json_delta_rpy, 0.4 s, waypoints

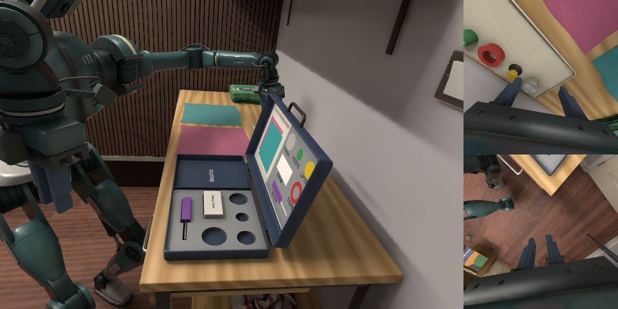R 442 -242 218, -1 -1 -100, 100 0 -1, 22. L 422 636 99, 11 23 -97, -92 38 -1, 75. Base. Camera 788 -405 474, -40 79 -47, 87 49 8

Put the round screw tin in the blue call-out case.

{"right": {"position": {"x": 0.1, "y": 0.2, "z": -0.3}, "rotation": {"roll": 0.0, "pitch": 0.1, "yaw": 0.0}}, "left": {"position": {"x": 38.7, "y": 39.0, "z": -13.5}, "rotation": {"roll": 0.9, "pitch": -0.1, "yaw": -1.9}}, "base": {"forward": 0.1, "left": -0.1, "turn_left": 0.0}}
